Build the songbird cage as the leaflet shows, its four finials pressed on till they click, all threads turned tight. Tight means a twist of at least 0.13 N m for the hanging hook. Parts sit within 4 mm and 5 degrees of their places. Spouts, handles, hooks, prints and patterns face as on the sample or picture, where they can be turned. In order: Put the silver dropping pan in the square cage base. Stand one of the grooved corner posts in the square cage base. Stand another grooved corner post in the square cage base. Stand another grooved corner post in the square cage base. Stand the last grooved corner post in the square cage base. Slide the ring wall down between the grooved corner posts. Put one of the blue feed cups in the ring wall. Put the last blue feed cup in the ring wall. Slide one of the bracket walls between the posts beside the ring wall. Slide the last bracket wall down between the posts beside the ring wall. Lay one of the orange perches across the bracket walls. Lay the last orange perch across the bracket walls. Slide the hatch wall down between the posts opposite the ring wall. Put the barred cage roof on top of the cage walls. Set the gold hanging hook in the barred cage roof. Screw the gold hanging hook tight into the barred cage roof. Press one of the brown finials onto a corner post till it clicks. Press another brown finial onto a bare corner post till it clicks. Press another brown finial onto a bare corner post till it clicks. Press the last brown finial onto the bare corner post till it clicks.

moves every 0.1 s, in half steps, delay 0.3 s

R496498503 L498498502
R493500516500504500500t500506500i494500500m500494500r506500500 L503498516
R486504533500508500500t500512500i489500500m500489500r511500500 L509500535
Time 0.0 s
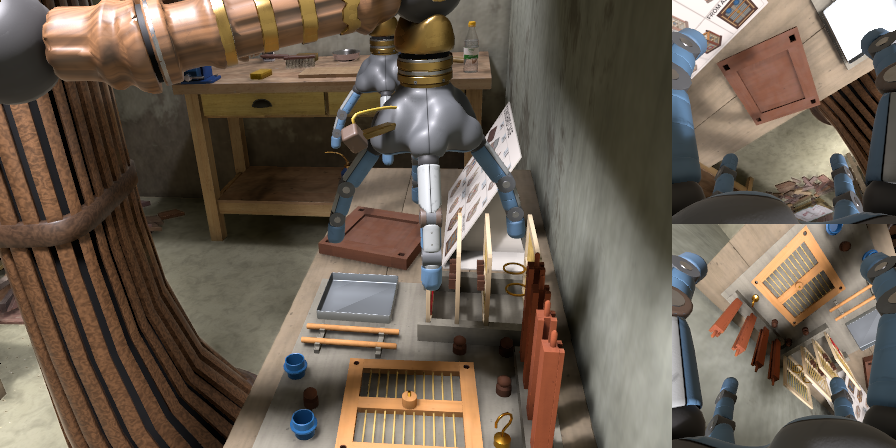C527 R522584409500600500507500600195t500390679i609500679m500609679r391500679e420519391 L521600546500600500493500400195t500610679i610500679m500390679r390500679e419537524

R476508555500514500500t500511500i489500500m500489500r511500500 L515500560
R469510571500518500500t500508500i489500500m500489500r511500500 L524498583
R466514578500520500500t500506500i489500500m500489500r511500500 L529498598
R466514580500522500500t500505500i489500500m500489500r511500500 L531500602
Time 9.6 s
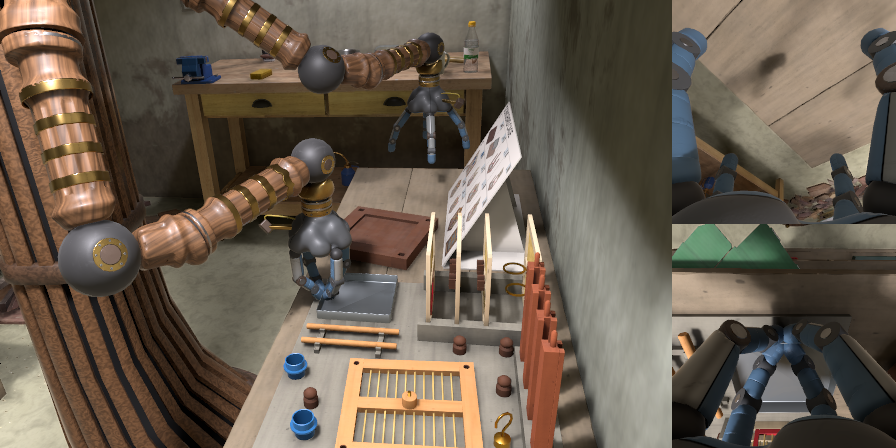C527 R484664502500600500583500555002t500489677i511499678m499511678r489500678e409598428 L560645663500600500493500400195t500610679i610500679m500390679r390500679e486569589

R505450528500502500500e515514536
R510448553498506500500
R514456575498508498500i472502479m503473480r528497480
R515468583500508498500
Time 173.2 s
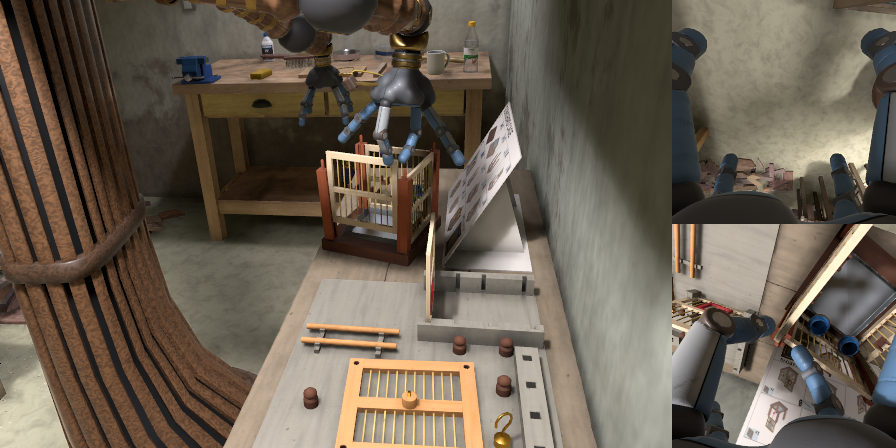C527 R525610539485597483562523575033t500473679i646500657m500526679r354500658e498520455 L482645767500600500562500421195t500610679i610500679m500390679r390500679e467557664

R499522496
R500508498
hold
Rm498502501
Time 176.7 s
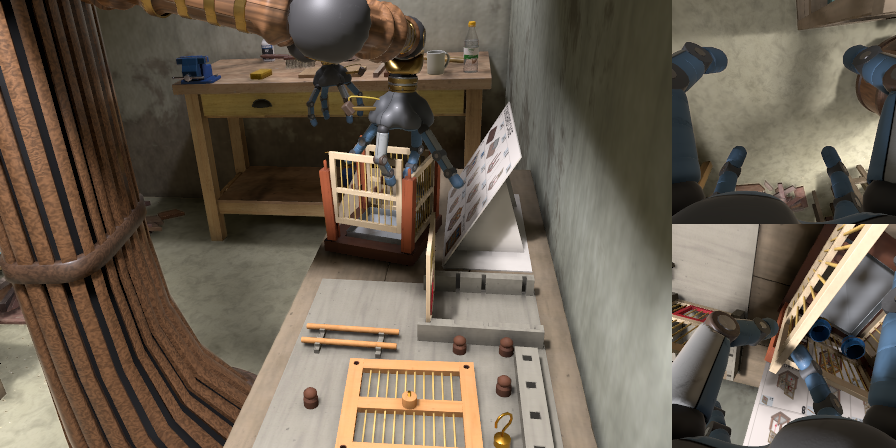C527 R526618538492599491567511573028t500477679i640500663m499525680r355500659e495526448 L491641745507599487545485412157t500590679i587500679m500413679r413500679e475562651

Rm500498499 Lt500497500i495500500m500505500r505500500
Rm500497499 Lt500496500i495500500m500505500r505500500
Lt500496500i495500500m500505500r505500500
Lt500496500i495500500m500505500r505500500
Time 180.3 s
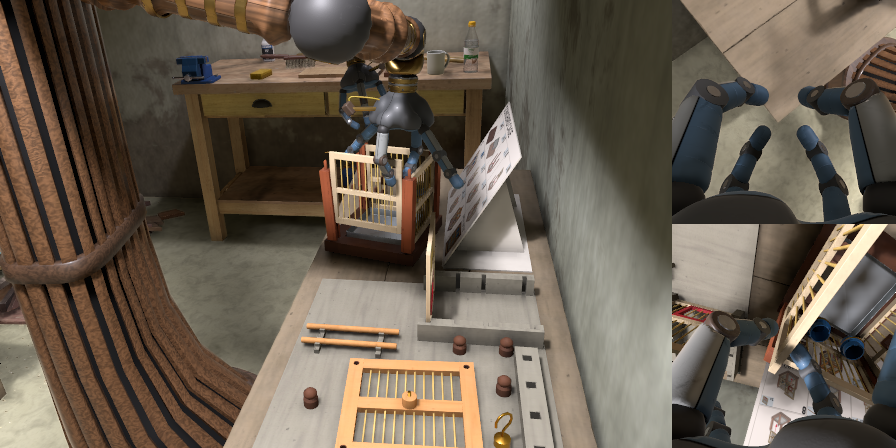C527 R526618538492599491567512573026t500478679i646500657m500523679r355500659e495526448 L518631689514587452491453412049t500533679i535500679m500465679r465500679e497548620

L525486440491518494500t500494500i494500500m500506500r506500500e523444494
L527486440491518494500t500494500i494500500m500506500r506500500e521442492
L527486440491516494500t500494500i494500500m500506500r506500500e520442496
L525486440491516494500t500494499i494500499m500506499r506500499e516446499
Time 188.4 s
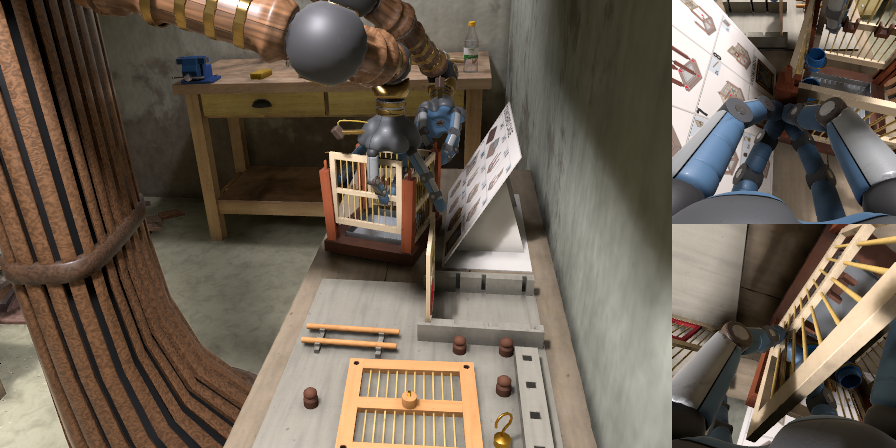C527 R520630540494600494565509575002t500489678i633500668m501511678r368500669e493533449 L554626585483553417423440478000t500509676i512500678m500491678r489500678e506527583

R498496502i492500505r505500502 Lt500501500
R499496504t500514491i492500504r505500502 Lt500489493i480501488m500519487r520500487
R499496506i495500502m498480487r505500503 Lt500478484i465501473m500535472r536500472
R501496506i497500501m498481488r506500503 Lt500472479i458500464m500542463r543500463
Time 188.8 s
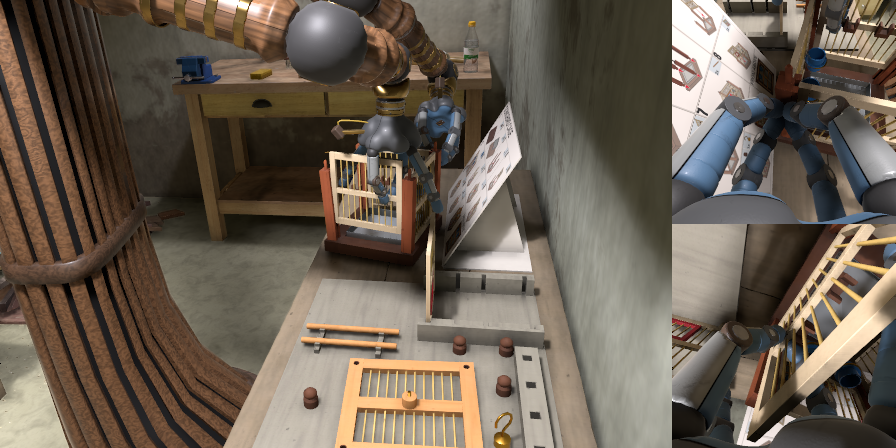C527 R520630541494600494565509575002t500489678i623500674m501510678r377500674e493533449 L554626585483553417423440477001t500511676i513501678m501490678r488501679e506527583

R501496506i496500501 Lt500473480i458500465m500541464
R501496508r502500501 Lt500473481r542500464
R503496507i498500501r502500500
Li458500465r543500464
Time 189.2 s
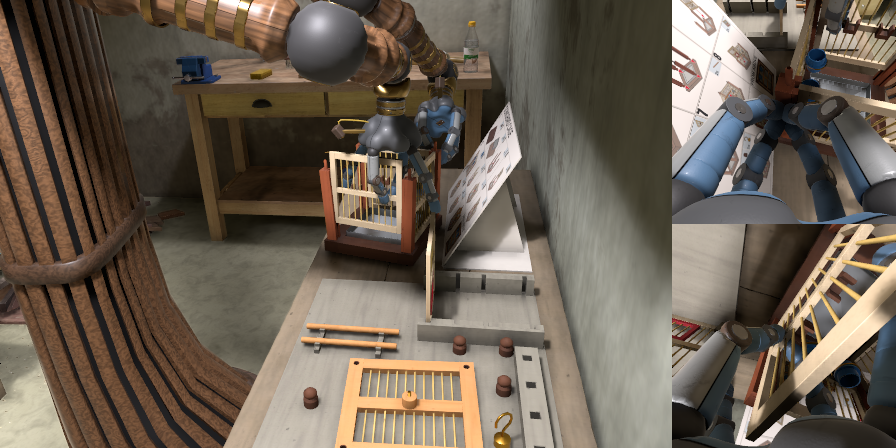C527 R520630541494600494565509575002t500488679i618500676m501509678r383500677e494533450 L554626585483553417423440477000t500508675i511501677m501493677r490500677e506527583

Rm498484490
Lt500478484i464501472m499536471r537500471
Lt500484489i472501480m499529479r529500479
Lt500490493i480502487m498521486r521500486
R500498502 Lt500496497i488502493m498512492r513501492
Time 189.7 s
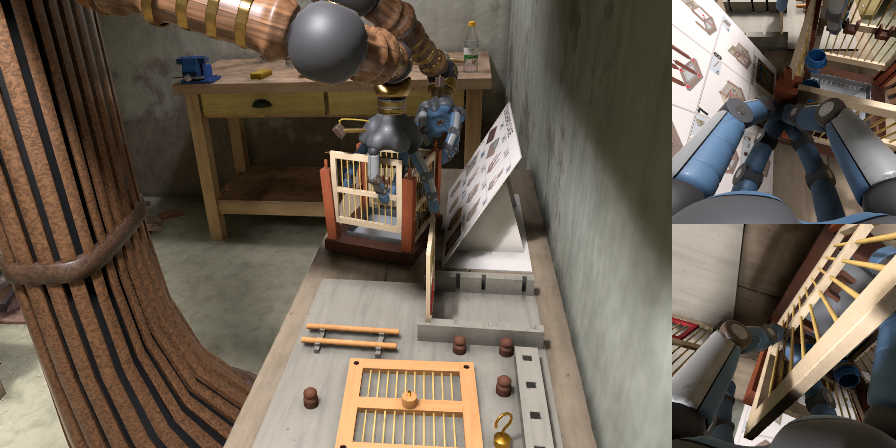C527 R521630542494600493565509576002t500487679i616500677m501508677r385500677e494533451 L554626586483553417423440477000t500508676i511500678m500491678r489500678e506527583

R501498504 Lt500502500i497503498m498503498r504501498
R501496506t500517489m497485490 Lt500489493i479502486m499521486r522501485
R503498507 Lt500477484i464502472m499536471r538500470
R503498507 Lt500472480i458501464m499542463r544500462
R504496509m498487492
R506496509 Lm500542464
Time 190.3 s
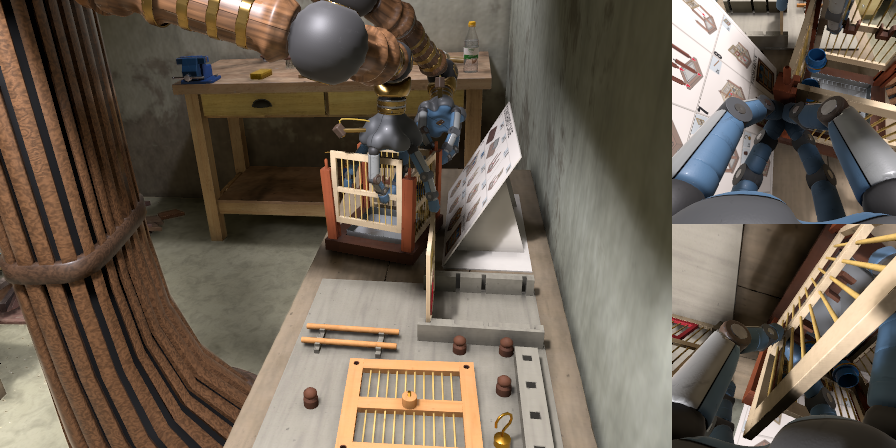C527 R521630542494600493565509575002t500486679i616500677m501508677r385500677e494533451 L554626586483553417423440477000t500508675i511500677m500492677r489500678e506527583

R506498511 Li459502465
R506498511t500519488m497489493 Li458502465
Rt501520488 Lr544501463
Rt501521488m498491495 Lt500474481i458501465m500543463
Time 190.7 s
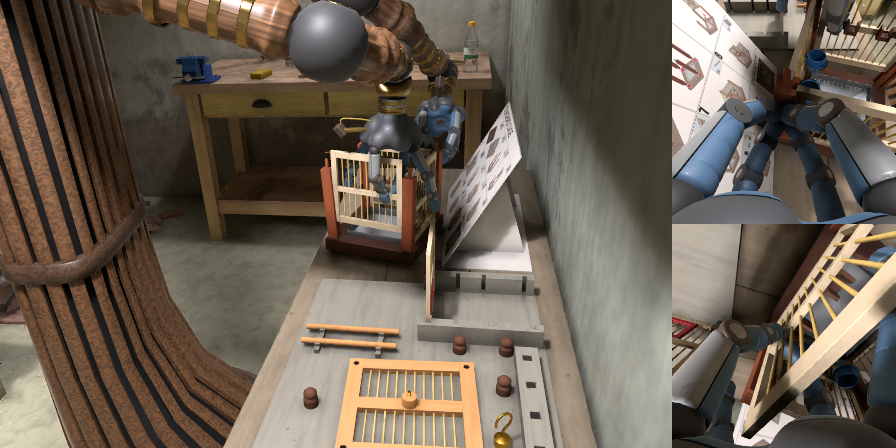C527 R521630543493600493565510576002t500485680i616500677m501506676r385500677e494534452 L554626586483553417423440477000t500507675i510499677m500492677r489499678e506527583

Rt501521488
hold
R503498507t501521487
Rt501521487
R506498511t501521487m498492495
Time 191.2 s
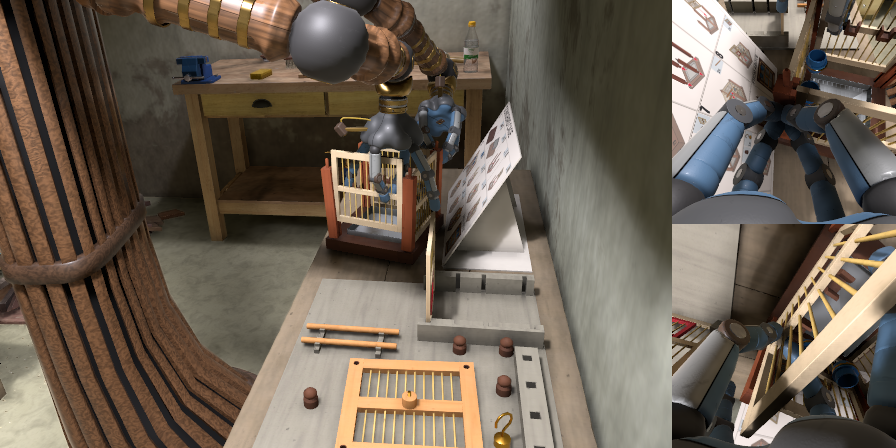C527 R521630544493600493565510576002t500485680i616500677m500506677r385500677e494534453 L555626586484553417423440477000t500506676i510498677m500491678r489499679e506527584

R508498513t501521487
R509498515t500519489m500484488
R509498515
R507498515
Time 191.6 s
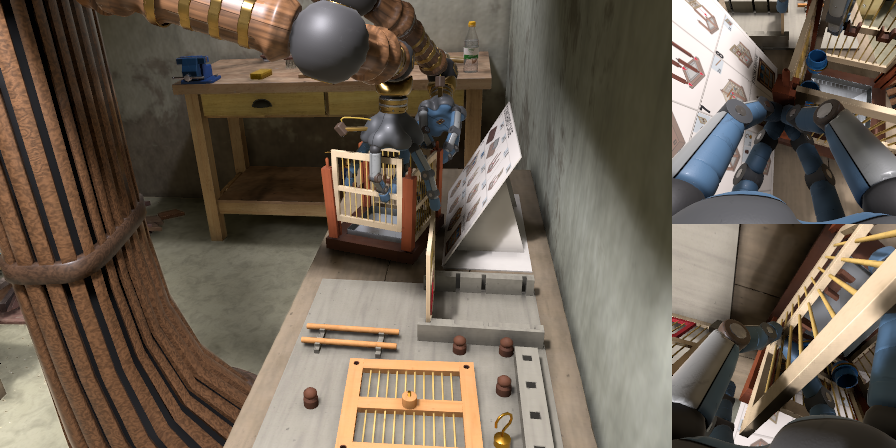C527 R522630544493600493565510575002t500484680i616500677m500506676r385500677e494534454 L555626586484553417423440477000t500506675i510498677m500491678r489499679e506527584

R507498513m499488492
hold
hold
hold
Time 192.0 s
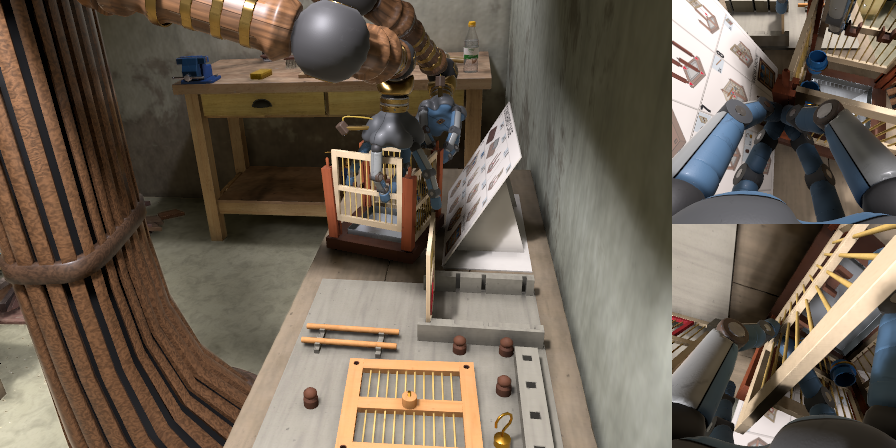C527 R522630545493599492565510575001t500480682i616500677m501500672r385500677e495534455 L555626586484553417423440477000t500506675i510498677m500491678r489499679e506527584

Rt500528484i501500500m499485489r499500500
R506500509t500533479m499479483
R506500511
R506500511i499500500
R508500513r501500500
R508500513
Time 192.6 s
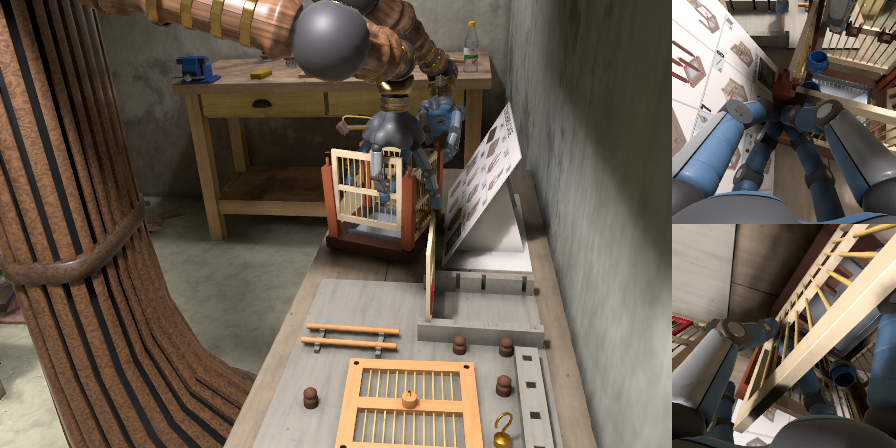C527 R522630546493599492565510575000t500480682i617500677m502499672r384500677e495534456 L555626587484553417423440477000t500506675i510498677m500491678r489499679e506527584

hold
hold
R506498511
R508498513
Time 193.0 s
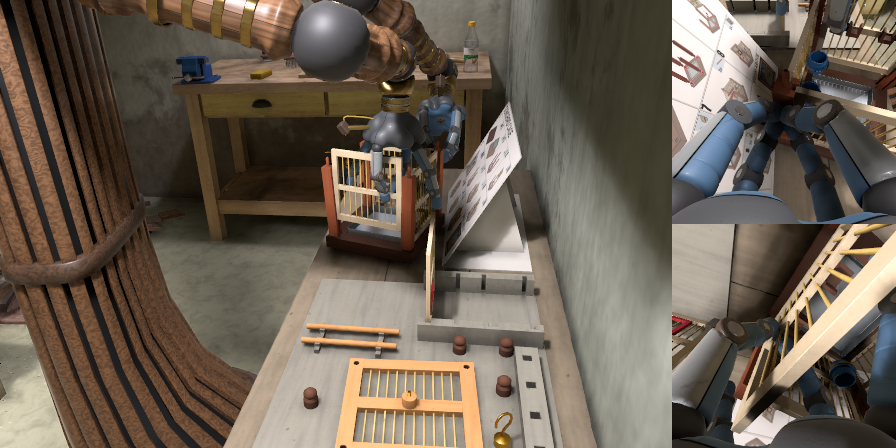C527 R523630546493599492565511575000t500479683i616500677m502498671r385500677e495534456 L555625587484553417423440477000t500505675i510497677m500491678r489499679e506527584

hold
R509498515
R511498516
R511498516
R511498516
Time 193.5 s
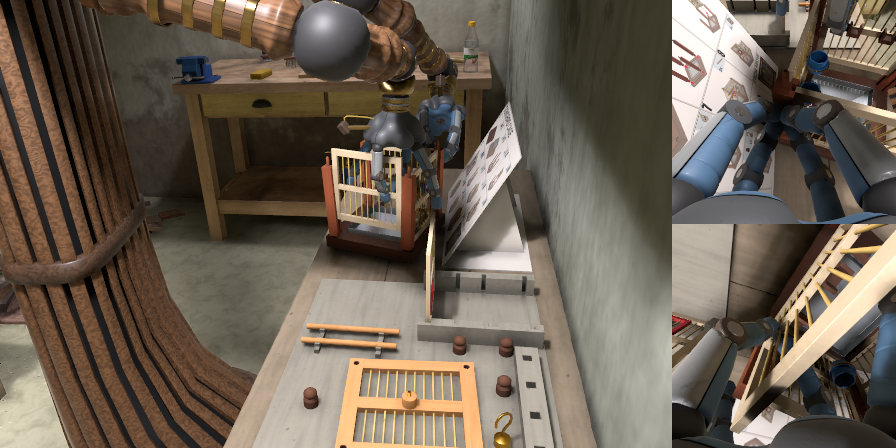C527 R523630547493599492565511575000t500478683i616500677m503497671r385500677e495534457 L555625587484553417423440476000t500505675i510497677m499491678r489498679e506527584

R511500516
R513500516m497487489
R513498516t500538477
R514498518
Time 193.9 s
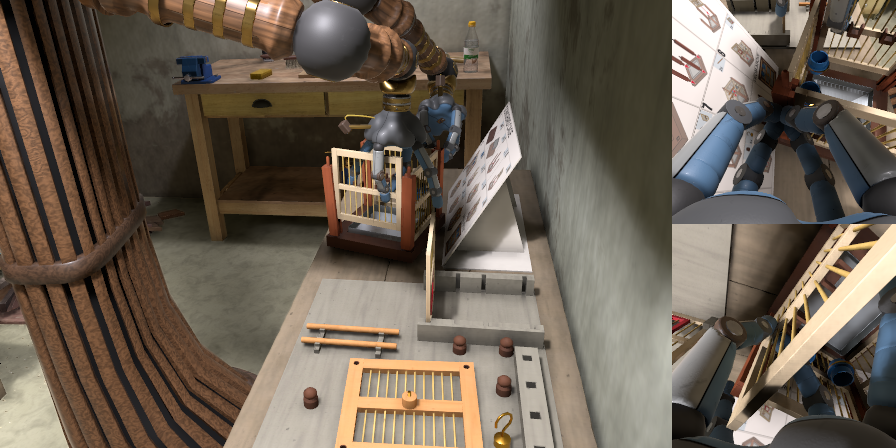C527 R524630548493599492565511575000t500476684i616500677m503493668r385500677e495534458 L555625587484553417423440476000t500505675i510497677m499490678r489498679e506527584

hold
hold
hold
hold
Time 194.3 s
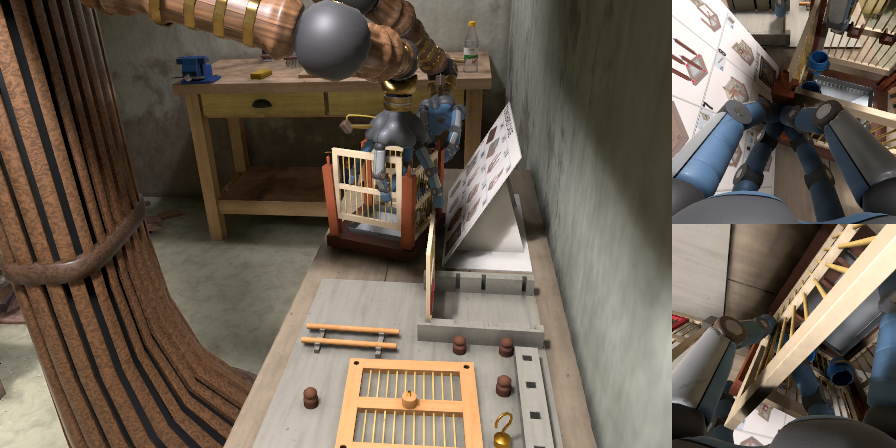C527 R524630548492599491565511575000t500474684i616500677m503492667r385500677e495534459 L555625587485553417423440476000t500505675i510497677m499490678r489498679e506527584

R511498514
R511498516
R514498518
R514498518e505496513
R514498518t500540476
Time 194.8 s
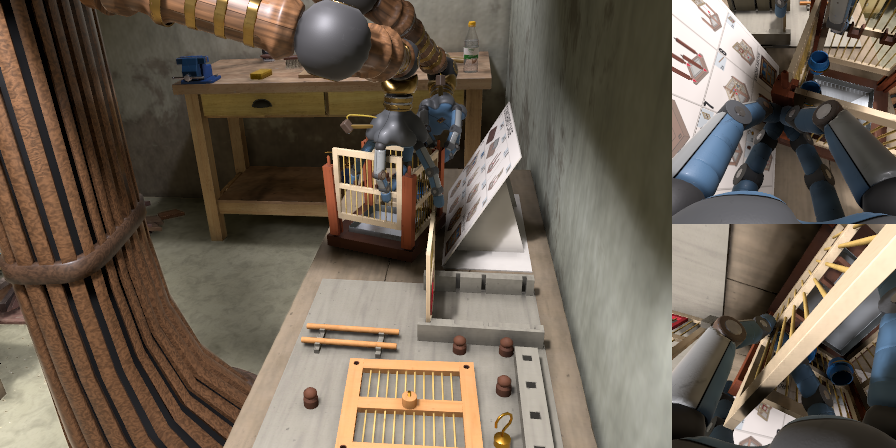C527 R524630549492599491565512575000t500474684i616500677m503491666r385500677e495534459 L555625588485553417423441476000t500505675i510496677m499490679r489498679e506527584

R516496519
hold
Rm497492493
Rm497493494
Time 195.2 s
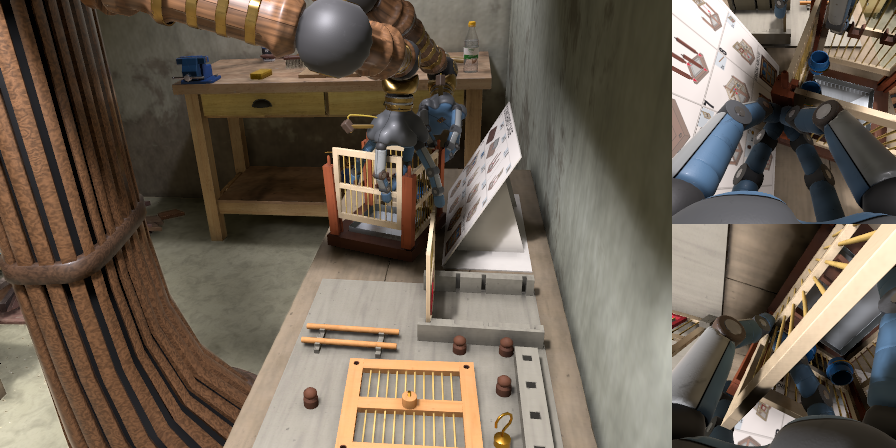C527 R525631549492599491565512575000t500472685i616500677m503489664r385500677e496533460 L556625588485554417423441476000t500505675i510496677m499490679r489498679e506527584

hold
hold
R513492516
R515492517
R516490519
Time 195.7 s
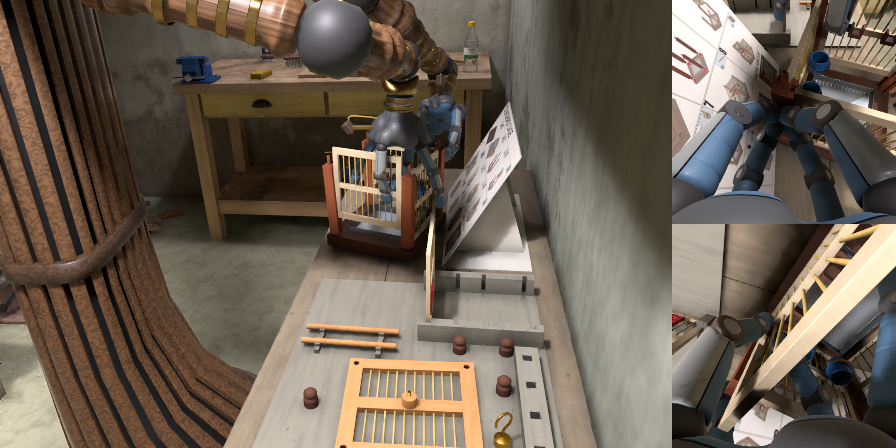C527 R525631549493599492565511575000t500471685i616500677m503488664r385500677e496534460 L556625588485554417423441476000t500504675i510496677m499490679r489498679e506527584

R516488519m497494495
R518488521
R518488521
R518488521
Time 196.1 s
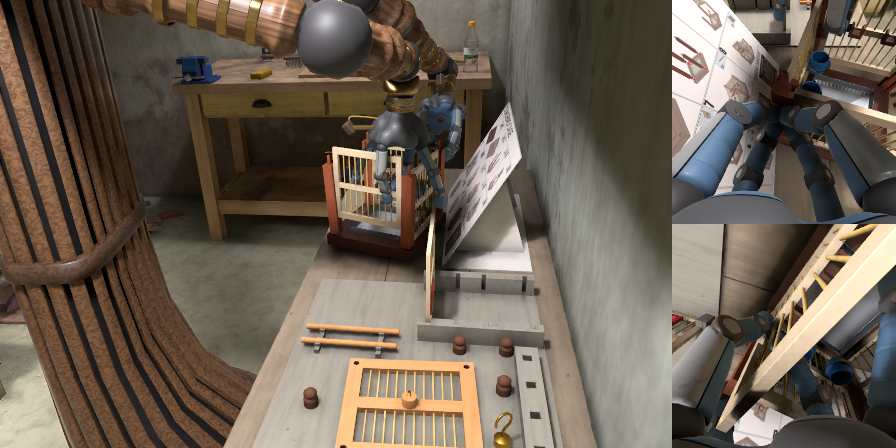C527 R525631550493599492565511575000t500471686i616500677m503487663r385500677e496534461 L556625588485554417423441476000t500504675i510496677m499490679r489497679e506527584

R519486523
R521486523
R521486523t500545474
R521486523
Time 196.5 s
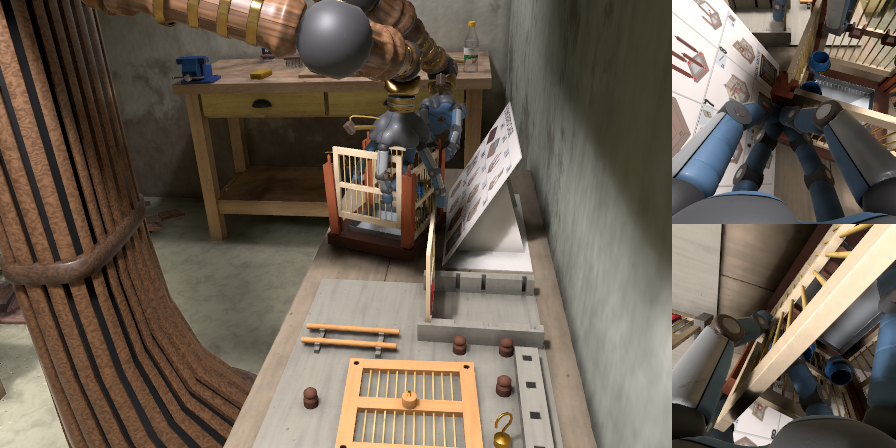C527 R526632551493599492565511575000t500469686i616500677m501485661r385500677e496534462 L556625589485554417423441475000t500504675i510496677m499490679r489497678e507527585

R521486525m499498498
hold
hold
R498498498500500500500 L498498498500500500500
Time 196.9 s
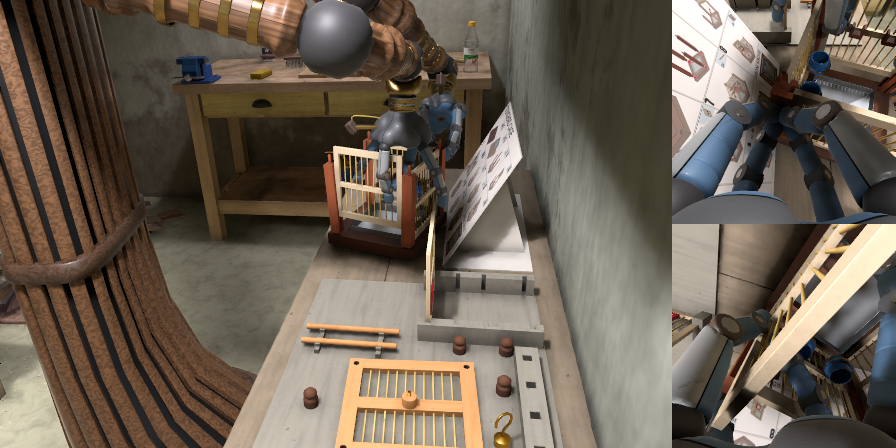C527 R527632551492599492565511575000t500467686i616500677m501484660r385500677e496534463 L556625589485554417423441475000t500504674i510495677m499489679r489497678e507527585

hold
Rt500541476m498492493
Rt500534480m497483484 Lr545502462
Rm497482483
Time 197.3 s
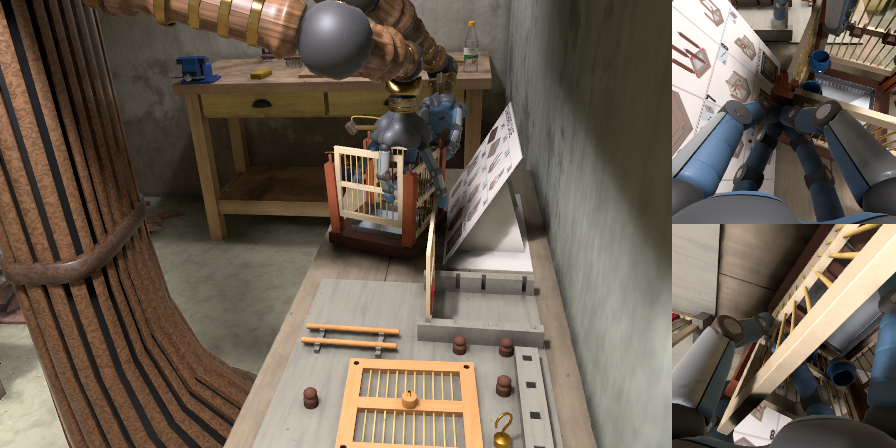C527 R526632550492599491565512575000t500477683i616500677m502493667r385500677e496535463 L557625590486555418423442474000t500505675i510497677m499490679r489498679e507527585

hold
R503492504t500520491m498490492
R500492502t500502499m500499499
R500492498t500499499m500501500
R497494496t500500499m500502500
R495496493t500501499m500503501
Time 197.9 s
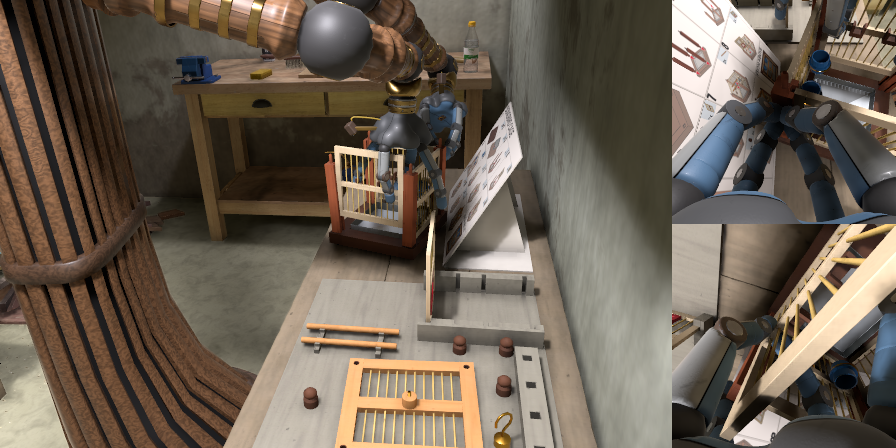C527 R526632551492599491565512575000t500473685i616500677m502493667r385500677e496535462 L557625590486555417423441475000t500505675i510497677m499490679r489498679e507527585

R495496493t500501499m500504501
R495498493t500500497i513500494m499516506r487500494 L494492503
R492498491t500499495i520500489m499523509r479500489 L496482521
R492498491t500500494i519500488m498522509r483500490 L492474542501500496500r545501461
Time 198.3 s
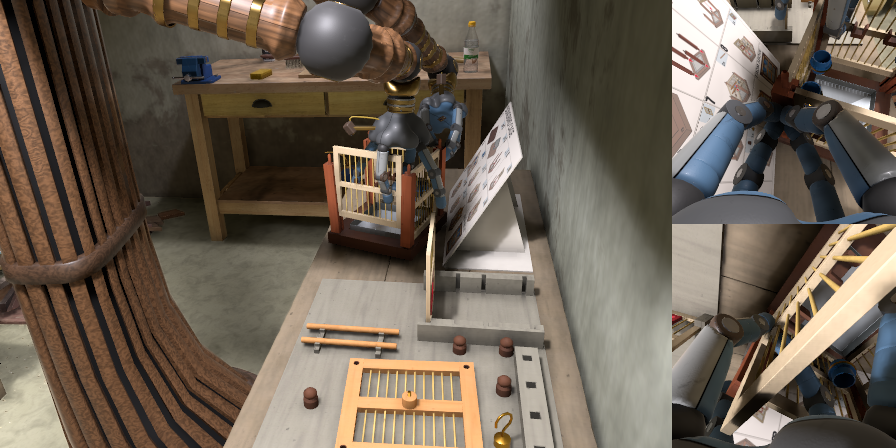C527 R526632550492599492565511575005t500472684i616500677m502497668r384500676e496535461 L556625589485554417423441475000t500505675i510497677m499491679r489499679e507527585

R495498493t500502497i514500490m499515506r484500489 L477472559502498489500i457502464e506484519
Rt500503500i512500491m499509503r488500491 L466478555504498489500e507484513
R495498497r491500493 L477488529503500493500e501496508
Ri505500496m500503501
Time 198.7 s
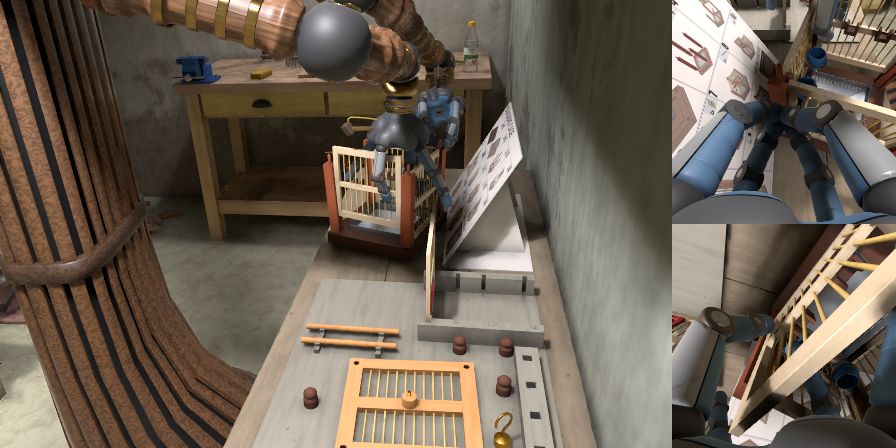C527 R525632548492599492565511575027t500472678i637500665m501519677r364500665e495535459 L554621598488555418421444474000t500505676i511498678m500491678r489499679e507524587

Rt500501500r498500498
Rm500501501 Lt500478483i461503468m501541466r541502466
Lt500483487i468503476m502534474r534502474
Rr497500498 L485498507501500496500t500489491i476503483m502526481r526503481
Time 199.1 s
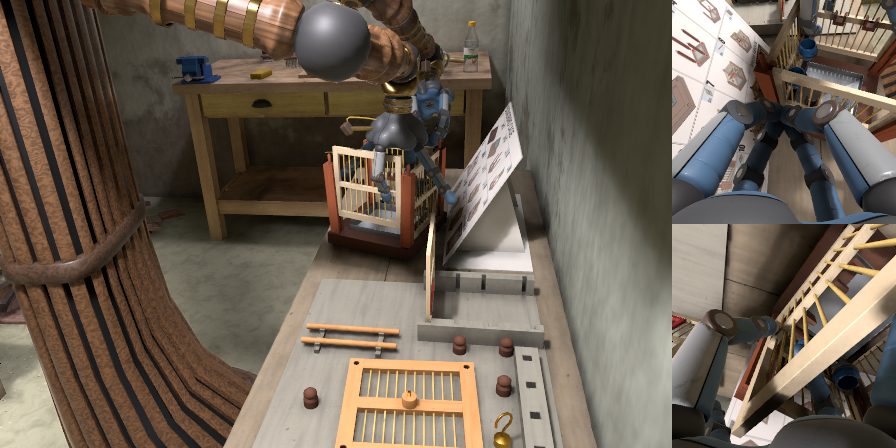C527 R524632548492599492565511575029t500475679i645500658m500524678r355500658e495535459 L552620602490557418420447473000t500505676i510498678m499491678r489499679e508523587

L467498520504498489500t500494495i484503490m501517489r518503488
Rr498500498 L450498536505498483500t500500499i493503496m501508495r508502495e504482501
L436500547506498478500t500502500i498503498m501502498r504501497e506474509
L428502552506498477500t500501500m500502498r504500497e505484513
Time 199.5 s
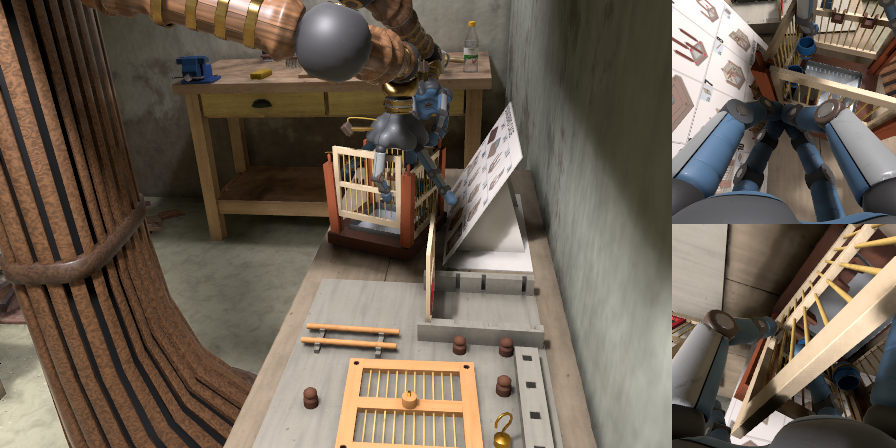C527 R524632548492599492565511575030t500475679i645500658m500525679r355500658e495535459 L549620604492558419418450472000t500508676i511499678m500491678r489500679e508523585

L427502554508498476500e503492514
L427502554508498476500e505482528
L426502551508496476500e506482529
L424508541510494478500e501500518
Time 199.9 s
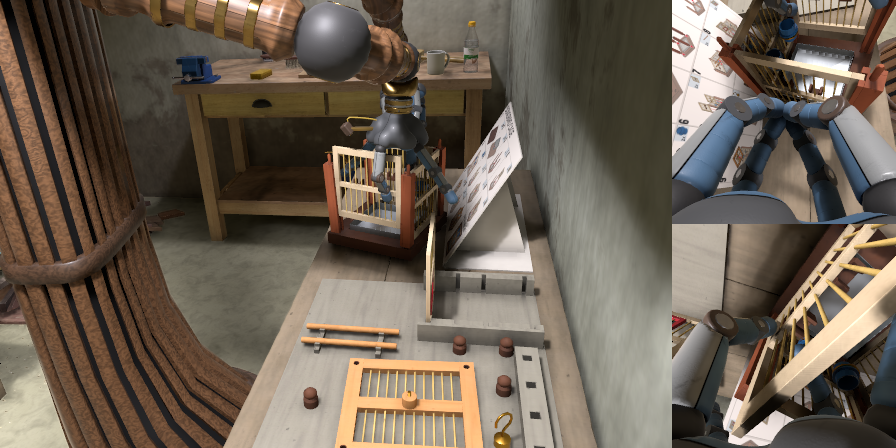C527 R524632548492599492565511575030t500475679i645500658m500525679r354500657e495535459 L535621615505562422411467468001t500511677i513501678m500491678r487501679e509518587

L421514523514492479500e498512498
L425518504517490481500e497510482
L432522486517488485500e496508470
L440524475516488487500
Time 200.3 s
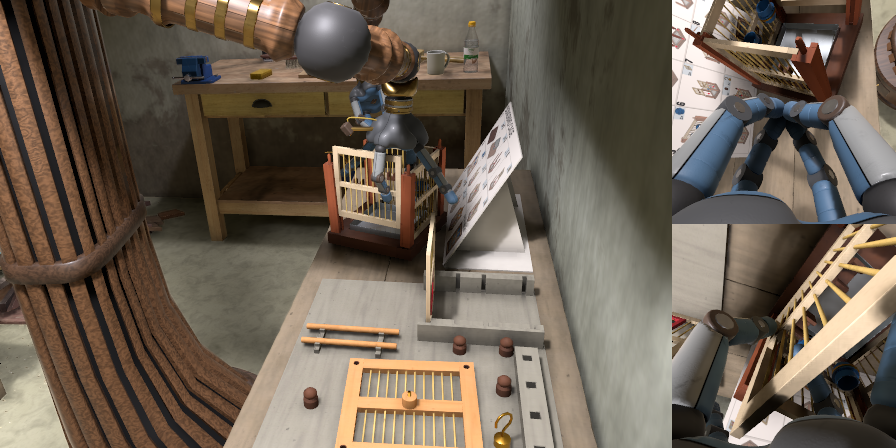C527 R524632548492599492565511575030t500475679i645500658m500525679r354500657e495534459 L520623624521566428409486462001t500511677i513501678m500491678r487501679e509516590

L445524468516486489500
L449524467516486489500
L451524465516486489500
L452526462514486489500e487522452
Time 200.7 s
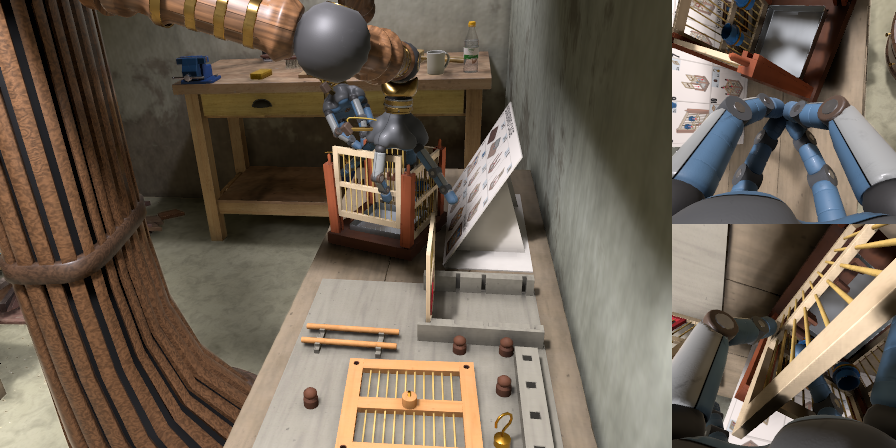C527 R524632548492599492565511575030t500475679i645500658m500525679r354500657e495535459 L507629621535571439412502452001t500511677i513501678m500491678r487501679e508518583

L456528461515488491500e485524450
L466530458513490493500
L475530456511490494500
L481530455511492496500m499503499
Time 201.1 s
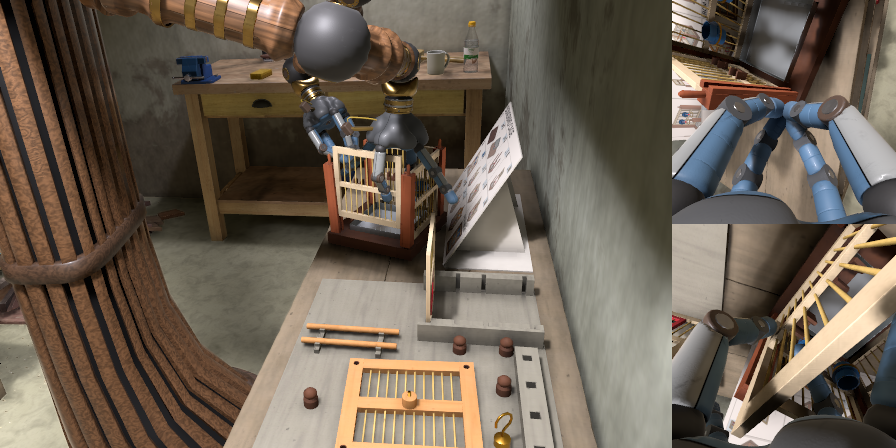C527 R524632548492599492565511575030t500475679i645500658m500525679r354500657e495535459 L498635613547574452419515444001t500511677i513501678m500491678r487501679e505523573

L487530454510494498500e467524421
L493528454508494499500e441548383
L497528454506496499500e418562367
L504526455506496499500e409556375
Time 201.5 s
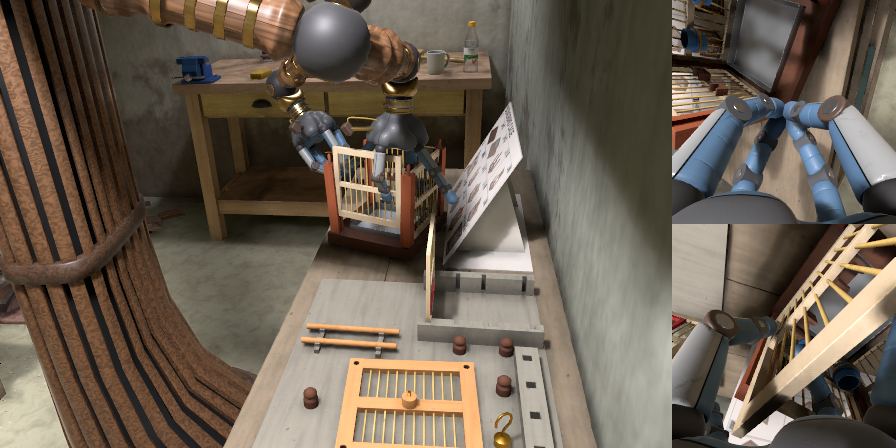C527 R524632548492599492565511575030t500475679i645500658m500525679r354500657e495535459 L494643603552576462423523440000t500511677i513501678m500491678r487501679e501526561

L510524457e413544394
L515524463504496499500e423532417
L518522468e440520438
L523518469502498500500e457506455
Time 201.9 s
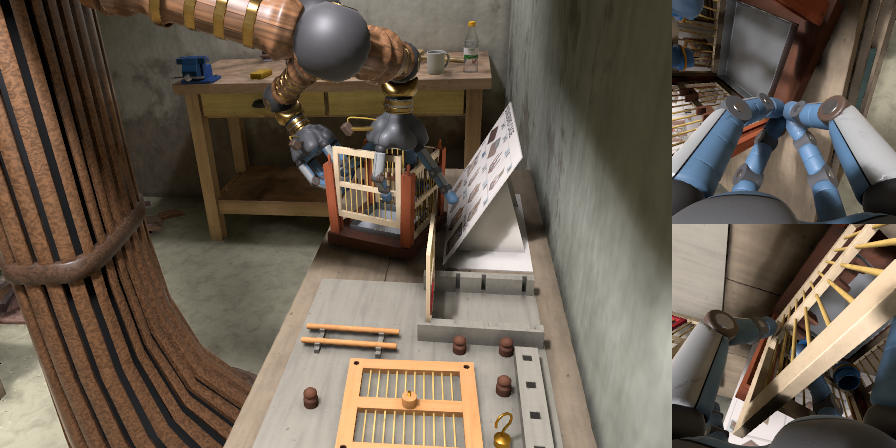C527 R524632548492599492565511575030t500475679i645500658m500525679r354500657e495535459 L495649594553577466424525439000t500511677i513501678m500491678r487501679e483539535

L525516473
L524514477502498498500
L523512483e489496486
L516508489e483504485
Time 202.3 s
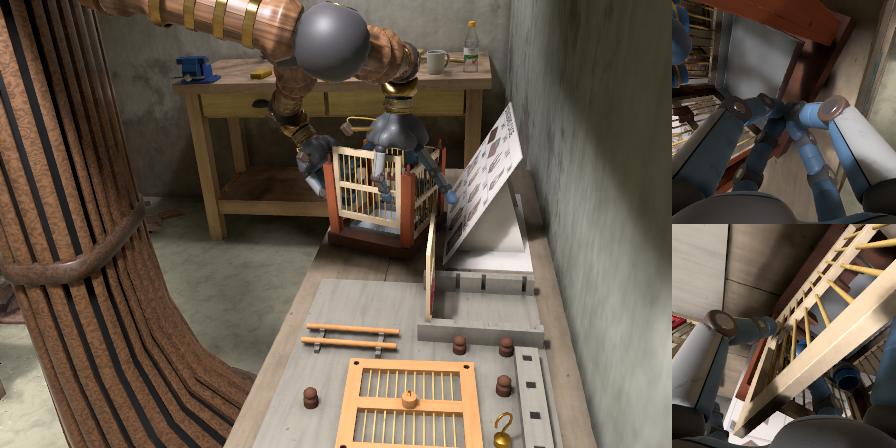C527 R524632548492599492565511575030t500475679i645500658m500525679r354500657e495535459 L500652588554578467425526439000t500511677i513501678m500491678r487501679e473541525

L507502495e488504490
hold
hold
hold
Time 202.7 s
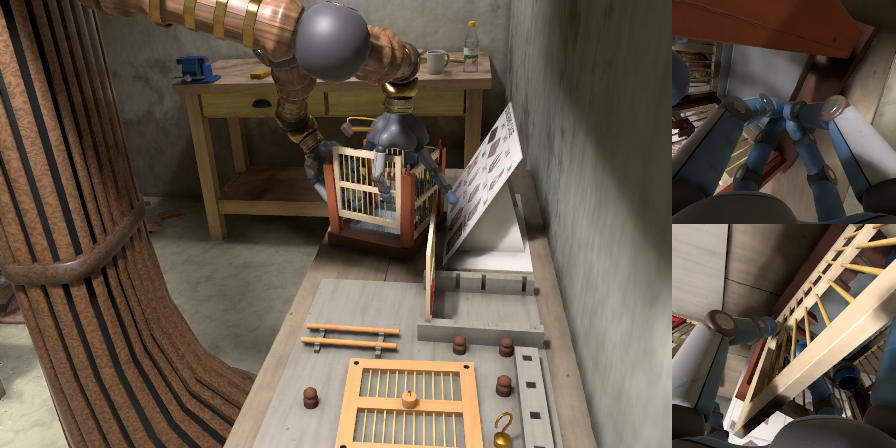C527 R524632548492599492565511575030t500475679i645500658m500525679r354500657e495535459 L504654585555578468426527438000t500511677i513501678m500491678r487501679e470541522

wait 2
L498500500
hold
L498500502
hold
Lm499503498
hold
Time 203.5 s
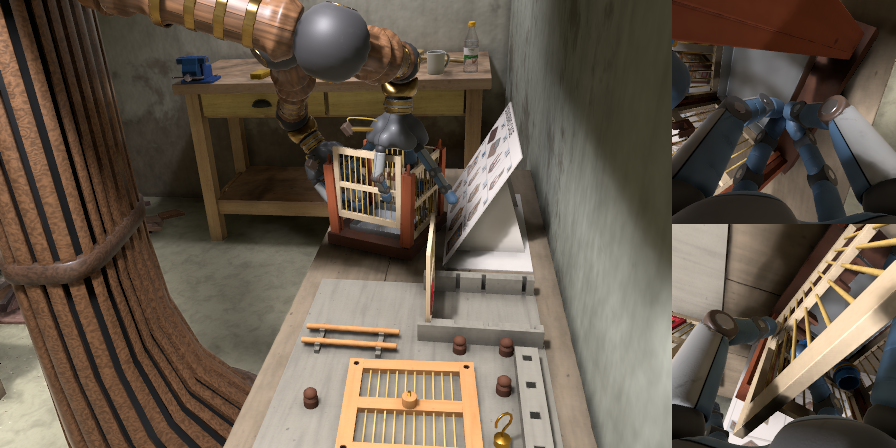C527 R524632548492599492565511575030t500475679i645500658m500525679r354500657e495535459 L504655586555577468426527438000t500511677i513501678m500491678r487501679e470541522

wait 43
Le477516488
Le453534476
Le442540474
Le441542479
Le440542483
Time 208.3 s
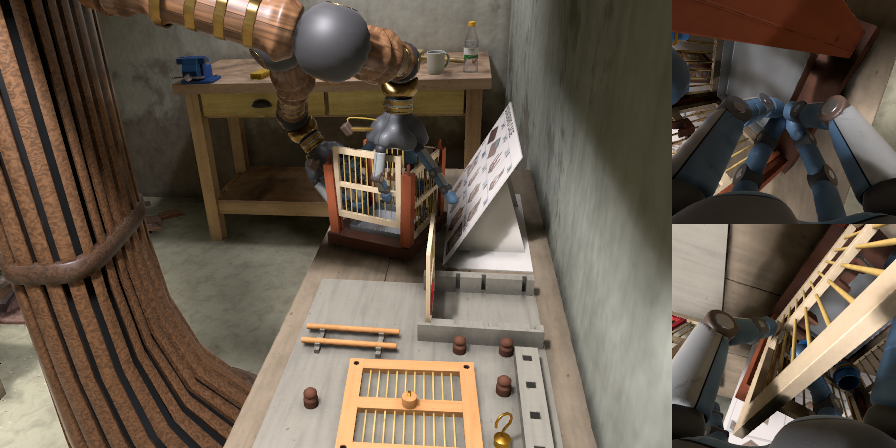C527 R524632548492599492565511575030t500475679i645500658m500525679r354500657e495535459 L504655586554578468426526438000t500511677i513501678m500491678r487501679e465545520

L498500500500500500500e440542485
Le441542489
Le440542493
Le451534497
